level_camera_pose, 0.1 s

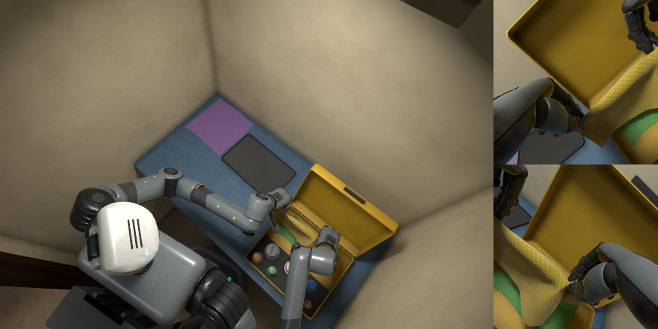R 269 1084 198, 0 100 1, 56 -1 83, 0, tips 17 43 122, 24 58 125, 6 54 123, -14 43 56. L 127 1084 324, 0 100 0, -77 1 -64, 0, tips 17 -41 124, 24 -55 125, 6 -52 125, -14 -43 56. Camera 1261, 0 91 42, 100 0 0
R567771299500600501556499583000t500500500i500500500m500500500r500500500 L532771331500600500423501436000t500500500i500500500m500500500r500500500

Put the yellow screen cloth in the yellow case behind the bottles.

R570772293500600501557499582000t505528485i498482492m500487492 L535772324501600500423501436000t505463481i498520491m500518489r500501501
